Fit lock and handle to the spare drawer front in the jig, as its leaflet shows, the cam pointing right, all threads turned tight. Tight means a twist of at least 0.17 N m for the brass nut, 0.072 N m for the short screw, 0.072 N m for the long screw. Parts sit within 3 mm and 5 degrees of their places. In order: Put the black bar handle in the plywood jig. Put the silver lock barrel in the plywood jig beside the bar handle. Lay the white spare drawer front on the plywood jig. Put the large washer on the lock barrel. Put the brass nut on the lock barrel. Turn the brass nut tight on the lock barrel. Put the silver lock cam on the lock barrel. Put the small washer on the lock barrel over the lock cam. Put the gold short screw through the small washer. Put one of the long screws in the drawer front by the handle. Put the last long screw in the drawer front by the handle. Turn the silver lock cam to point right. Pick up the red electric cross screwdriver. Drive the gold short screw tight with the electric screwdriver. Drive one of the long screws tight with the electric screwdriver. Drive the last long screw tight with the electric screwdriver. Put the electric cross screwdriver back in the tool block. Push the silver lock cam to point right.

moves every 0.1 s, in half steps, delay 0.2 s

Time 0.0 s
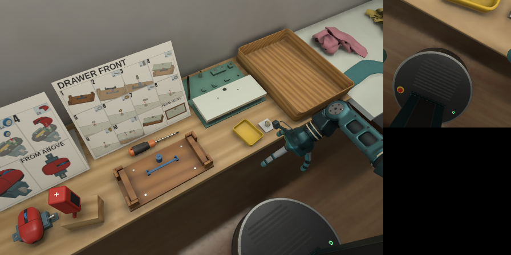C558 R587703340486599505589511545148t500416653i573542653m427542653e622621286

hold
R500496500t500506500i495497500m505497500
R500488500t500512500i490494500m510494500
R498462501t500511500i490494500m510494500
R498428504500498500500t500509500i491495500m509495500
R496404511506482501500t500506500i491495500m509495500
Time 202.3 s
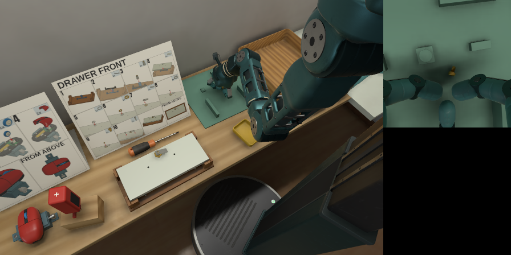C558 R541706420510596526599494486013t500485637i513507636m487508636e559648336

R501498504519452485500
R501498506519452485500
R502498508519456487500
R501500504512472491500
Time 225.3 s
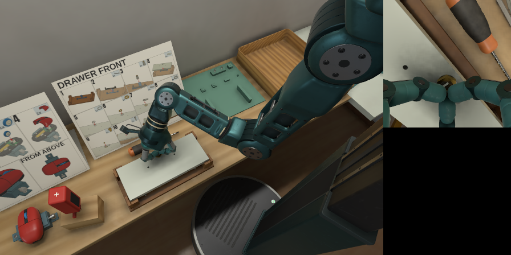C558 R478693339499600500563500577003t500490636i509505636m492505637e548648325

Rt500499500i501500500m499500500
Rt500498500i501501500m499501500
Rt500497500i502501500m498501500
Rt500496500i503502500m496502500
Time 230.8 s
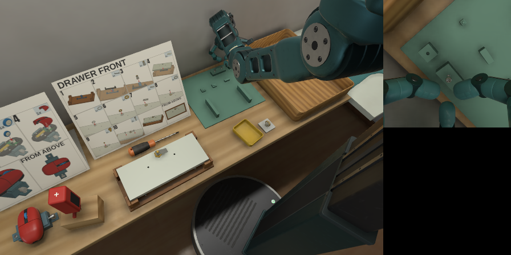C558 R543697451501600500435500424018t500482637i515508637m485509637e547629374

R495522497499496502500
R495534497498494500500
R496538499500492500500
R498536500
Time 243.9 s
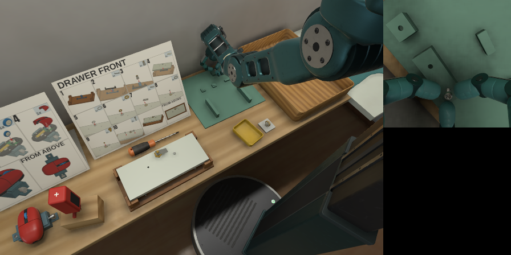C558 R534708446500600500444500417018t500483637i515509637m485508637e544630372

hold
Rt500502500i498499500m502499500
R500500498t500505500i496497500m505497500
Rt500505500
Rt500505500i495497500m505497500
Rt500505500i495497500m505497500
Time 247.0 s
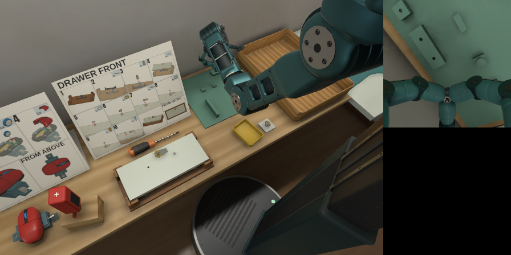C558 R530692439497599513445509417005t500489636i510506636m491505636e546641355

R446472388534476514500
R444480388522474513500
R442486389511472510500
R442490391503470505500
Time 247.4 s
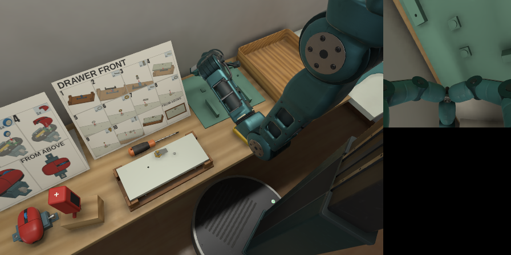C558 R518683415482589543455532416005t500489636i510506636m491505636e556649326

R442492389499470502500
R439496387493468498500
R439500387490468492500
R440504389487464491500
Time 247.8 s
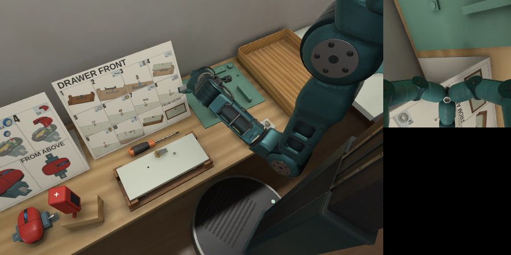C558 R505681392471587540472533410005t500489636i510506636m491505636e568649314

R438506390487460491500
R440510389487456491500
R439512387490450492500
R439516387490446486500
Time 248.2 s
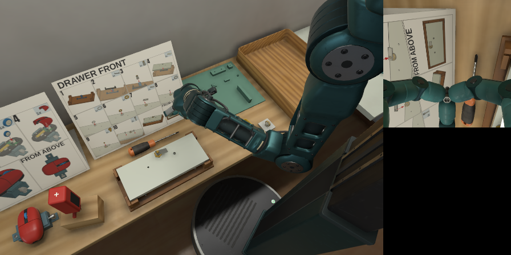C558 R492682369469591526499527404005t500489636i510506636m491505636e571649316

R438520390490444478500
R436526392490442467500
R437534394492444461500
R444536407492454461500t500503498i497497498m503497498
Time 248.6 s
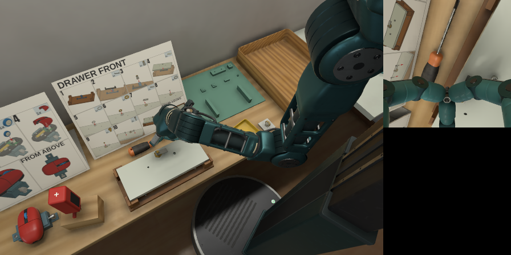C558 R482685348472595511532520408005t500489636i510506636m491505636e567649319

R458534428494468467500i497497498m503497498
R477522458495484479500i497497498m503497498
R492510483i497497498m503497498
Ri497497498m503497498
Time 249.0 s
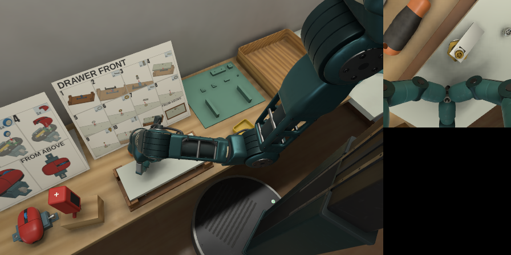C558 R470693328499600501565502424005t500489636i510506636m491505636e549649319

Ri497497498m503497498
Ri497497497
Ri497497497m503497497
R500500500500498500500i497497497m503497497
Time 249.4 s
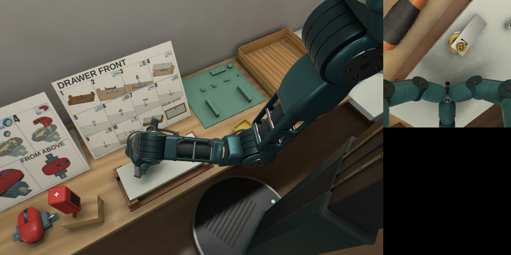C558 R470693327500600500565500424005t500489636i510506636m491505636e546648319

R500502500i497497498m503497497
Ri497497498m503497498
Ri497497498m503497498
R498500500i497497498m503497498
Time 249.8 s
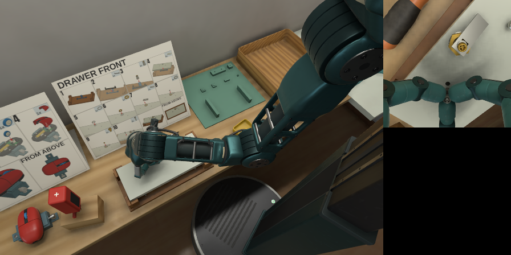C558 R470693327500600500566500425005t500489636i510506636m491505636e546648319

Ri497497498m503497498
R500500500502500500500i497497498m503497498
R500502500509500496500i497497498m503497498
R500504500517500494500i497497498m503497498
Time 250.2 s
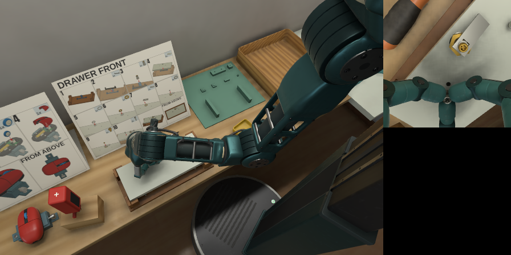C558 R470693327500600500566500425005t500489636i510506636m491505636e546648319

R500504500521500493500i497497498m502497498
R500504500520500491500i497497498m502497498
R500504500518500491500i497497498m503497498
R502504500513502495500i497497498m503497498
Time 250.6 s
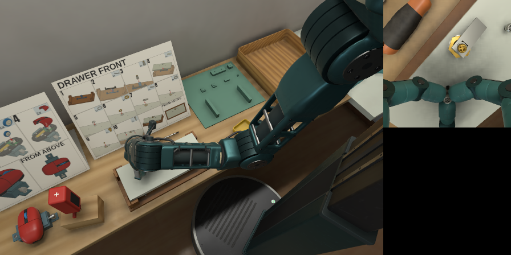C558 R470694328505599512566506425005t500489636i510506636m491505636e544648318

Ri497497498m503497498
R500500500502500500500i497497498m503497498
Ri497496497m503497497
Ri497496497m503497497
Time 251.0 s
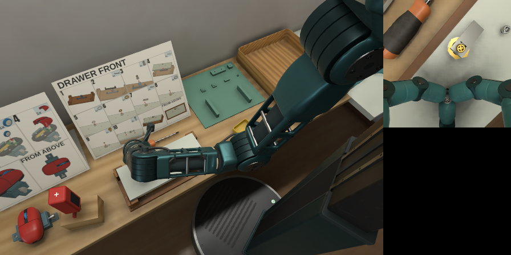C558 R470695328508598519565509425005t500489636i510506636m492505636e541647316

Ri497496497m503497497
R500502500i497497498m502497498
R500504498i497497498m502497498
Ri497497498m502497498
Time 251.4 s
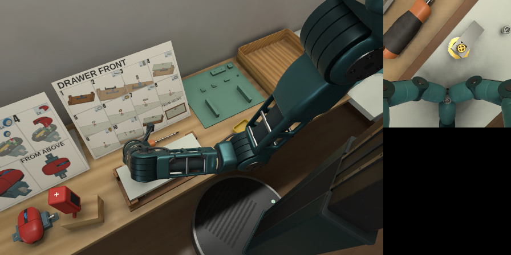C558 R470695328508598520566509425004t500489636i510506636m492505636e541647316

R500502500i497496498m503497498
R500502500i497496498m503497498
R502504500i497496498m503497498
R502504500i497496498m503497498
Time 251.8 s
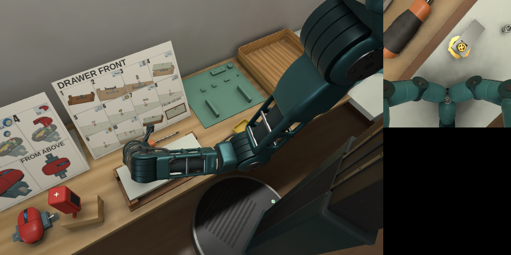C558 R470695328508598519566509425004t500489636i510506636m491505636e541647316

R500504502i497496497m503497497
R500506500i497496497m503497497
R500506500i497496497m503497497
R500506500i497496498m502497498
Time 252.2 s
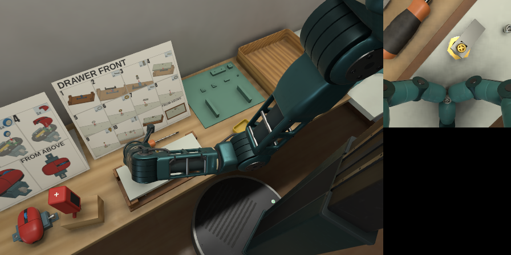C558 R470696328508598520566509425004t500489636i509505636m491505636e542647316

R500506500i497496498m502497498
Ri497496498m503497498
R500500500i497496497m503497498
Rt500502499i497496497m503497498
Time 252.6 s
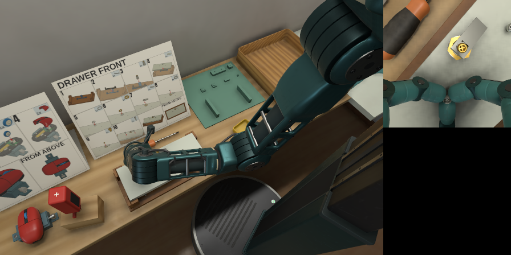C558 R470698328508598519566509425004t500489636i509505636m491505636e542647316

Ri497496497m503497498
Ri498498498m502498498
Rt500501500i500499500m500499500
R500498500t500499500i501500500m499500500
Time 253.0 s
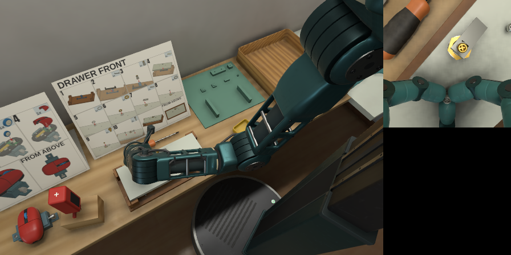C558 R470698328508598519566509425004t500489636i509505636m491505636e542647316

R500496500t500498500i501501500m499501500
R500494500t500498500i502501500m498501500
R500492500t500497500i502501500m498501500
R500488500t500497500i503502500m496502500
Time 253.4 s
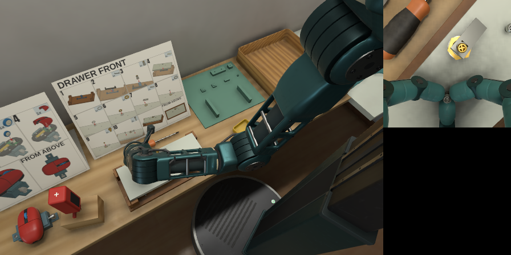C558 R470697328508598519566509425008t500487636i511506636m490506637e542647316

R500482500t500497500
R500480500
hold
R500496500
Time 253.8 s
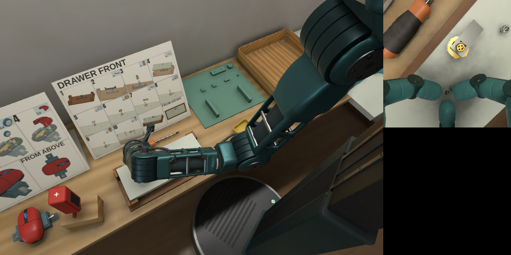C558 R470694328508598519566509425015t500484636i514508636m487508637e541647316

hold
hold
R509474512496494501500t500504500i497498500m504498500
R523452527490488500500t500505500i496497500
R543460551478474503500t500505500m505497500
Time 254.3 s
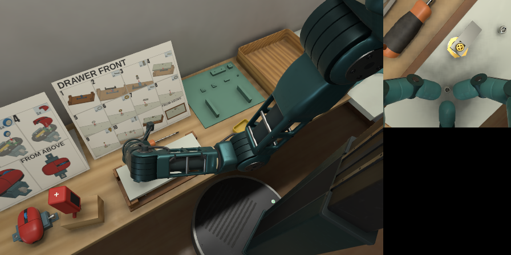C558 R470693328508598519566509425016t500484636i514508636m486508637e541647316

R560486568471464507500t500504500i496497500m505497500
R554514561477468508500t500504500i496497500m505497500
R537530540485478506500t500504500i496497500m505497500
R516526517t500505500i495497499
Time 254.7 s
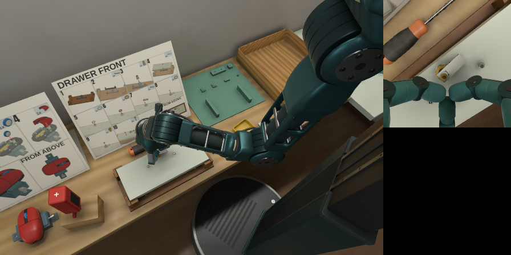C558 R480687338502600504579501439003t500490636i509505637m492505637e553649320

Rt500501499i498499498m503499498
R498502500t500503498i496497497m505497496
R500500502500500502500
hold
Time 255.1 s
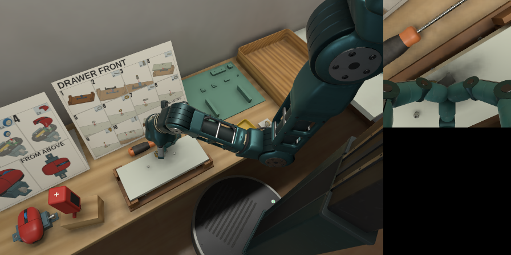C558 R483691342500600500583500445000t500492637i507504638m493504638e560649320

R502500500500500500500
R500502498
R498516499
R498528500
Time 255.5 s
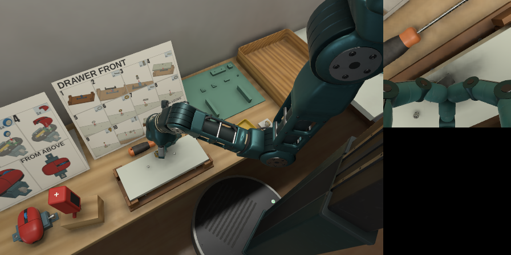C558 R483691342500600500583500445000t500492637i507504637m494504638e561649320

R500528500
R502520500
R502512500
R500510500t500504497i494497496m506497496
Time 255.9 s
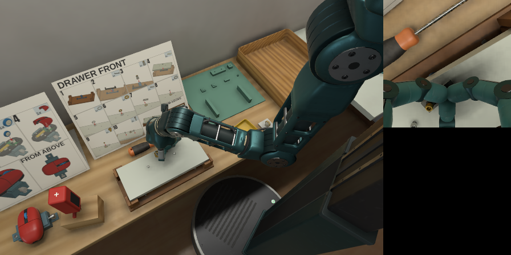C558 R483696342500600500583500445000t500492637i507504637m494504638e561649320

Rm507496495
hold
hold
R498508499t500505498
R497508497
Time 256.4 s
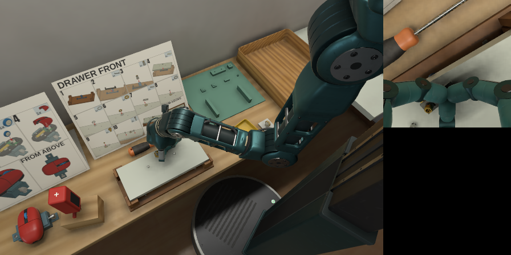C558 R483696342499600500583501445000t500492636i507504637m494503637e562649320

hold
R497508497
R495508497
R495506497
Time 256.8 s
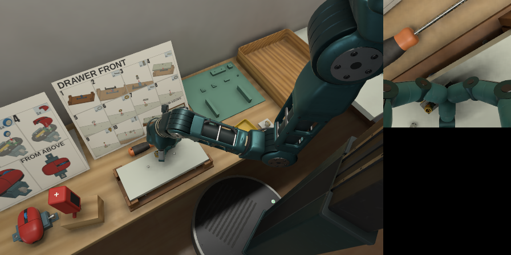C558 R483696342499600500583501445000t500492636i507504637m494503637e562649320

R495502497
R495494497
R497486497
R500476498t500504498m506497496
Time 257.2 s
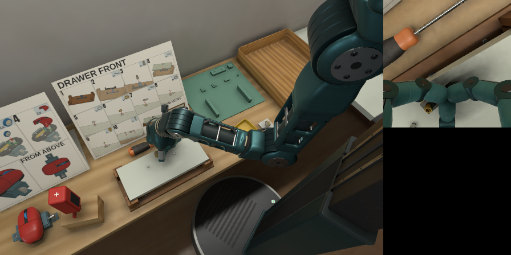C558 R483696341500600500583500444000t500492637i507504637m494503637e561649320

R500472500t500504497
R500482500i494496496m506496495
hold
R500500500
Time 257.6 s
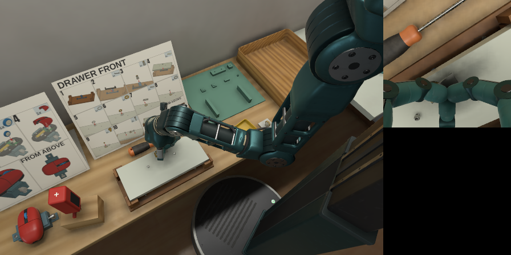C558 R482692341500600500583500445000t500492637i507504637m494503638e560649320

hold
R500502502t500503498i496497497m504497497
R503514503
R505526505
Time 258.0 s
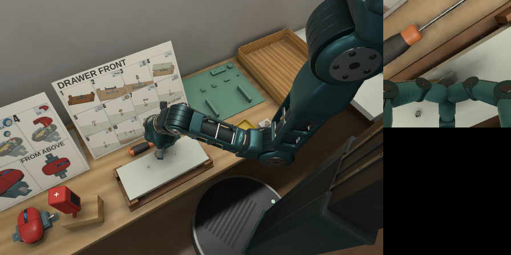C558 R482691341500600500583500445000t500492637i507504637m494503638e560649320

R505528505
R502522501i496498497
R500514500
R500510500i495497496m505497496
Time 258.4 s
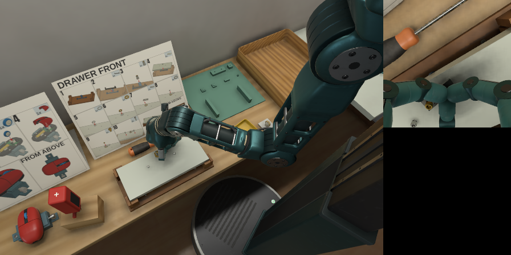C558 R483694342500600500583500445000t500492637i507504637m494503638e561649320

R500510500t500505498i494497496m506497496
hold
R500510498
hold
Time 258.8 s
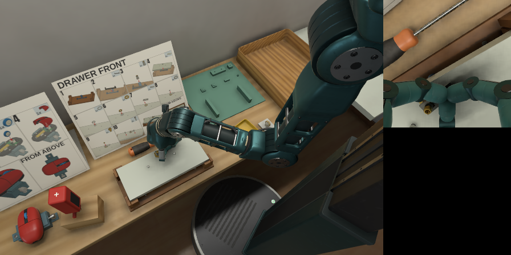C558 R483696342499600500583501445000t500492637i507504637m494503637e562649320

R497510497
hold
R497508495
R495508495
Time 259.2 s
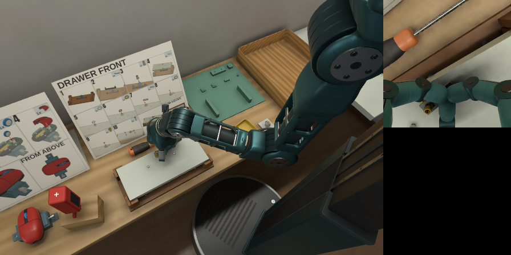C558 R483696342499600500583501445000t500492637i507504637m494503637e562649320

R495506495
R495502495
R495494495
R495486497
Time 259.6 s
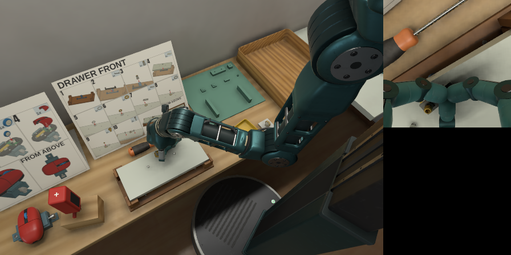C558 R483696342500600500583500444000t500492637i507504637m494503637e562649320

R498478499
R502474500t500504497m506496495
R502482500
hold
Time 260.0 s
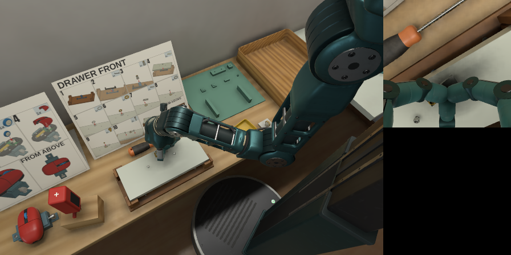C558 R482693341500600500583500445000t500493637i507504637m494503638e561649320

hold
hold
R500494500t500503498i496498497m505497496
R500480502e498482500
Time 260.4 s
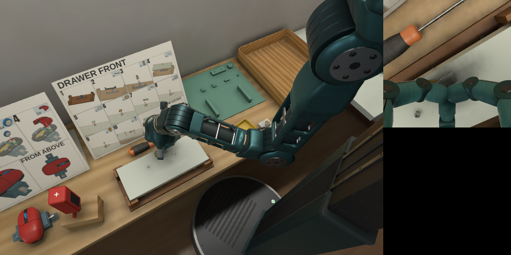C558 R482691341500600500583500445000t500492637i507504637m494503638e560649320

R500466502t500502498m504498496e500464500
R500458500e500454500
R502460500m504498497e500456500
R500470500e500468500
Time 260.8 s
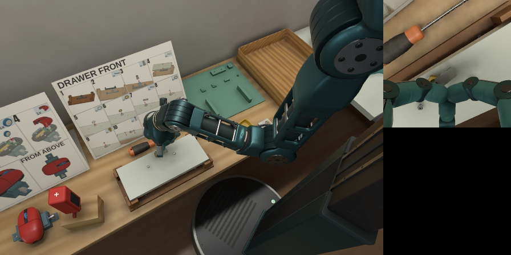C558 R482686341500600500583500445000t500492637i507504637m494504638e560646320

R500488500
Rt500502498i497498498
hold
hold
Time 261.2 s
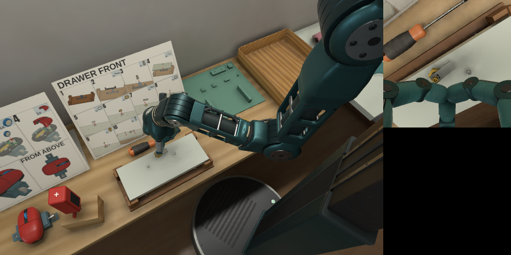C558 R482681341500600500583500445000t500492637i507504637m494504638e560639320

R495466495500502502500
R489430490502504508500t500498501i501501501m499500500
R478404479504506526500t500485508i514508508m486508507
R467396467507506546500t500474511i526515511m473516511
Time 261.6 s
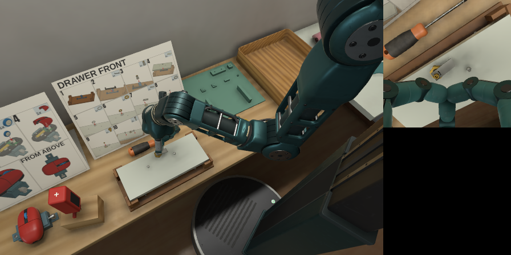C558 R482679341500600500583500444000t500492637i507504637m494504637e560640320

R454402454504504559500t500473508i527515509m472516509
R439412443499500564500t500482503m482511504
R424432432493498555500
R413448425487498540500
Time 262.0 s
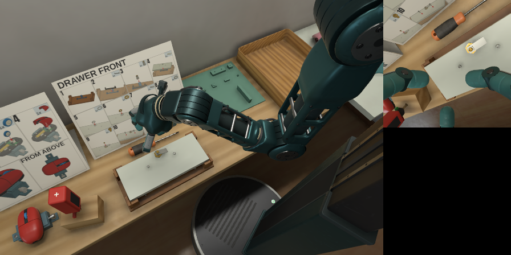C558 R473656333466594505575530441056t500465647i532518648m468518648e562639320

R404466421485498522500i500500501m500500501
R402480419486500510500t500499501
R399490418486504495500i499500500m501500500
R401498417486508479500
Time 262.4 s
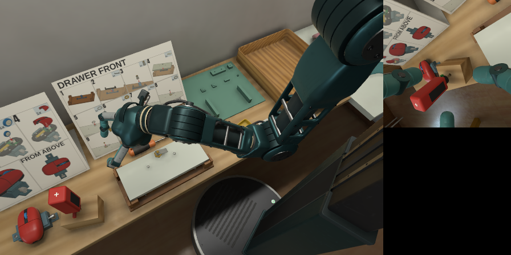C558 R454645317444583497566543439066t500460647i536521649m464521649e556639319

R408504426494508460500
R418508434501506446500
R433510446505504443500
R446510458505502447500
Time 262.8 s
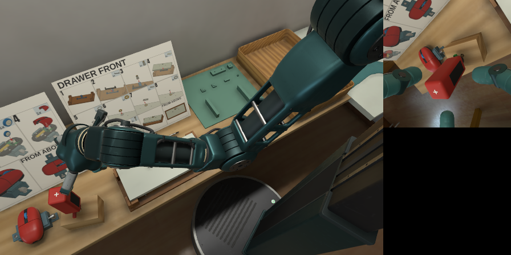C558 R436646303456590494569529433065t500459649i536521649m465520648e528633311

R461510468506500457500
R472508478505502470500
R485506487504502483500
hold
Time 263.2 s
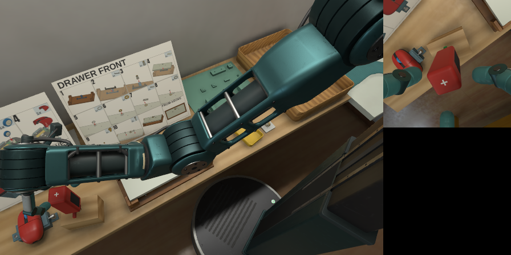C558 R424649293495600499574503432065t500459649i536521648m465520648e501614301

hold
hold
hold
hold
